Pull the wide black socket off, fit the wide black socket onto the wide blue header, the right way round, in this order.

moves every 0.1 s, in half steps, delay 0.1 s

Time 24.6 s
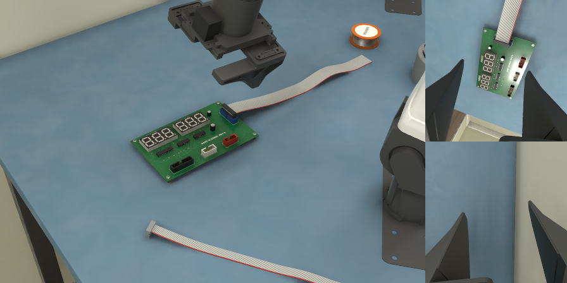C543 R536604529437577488434456560075 L505618423474595519555531422075

done
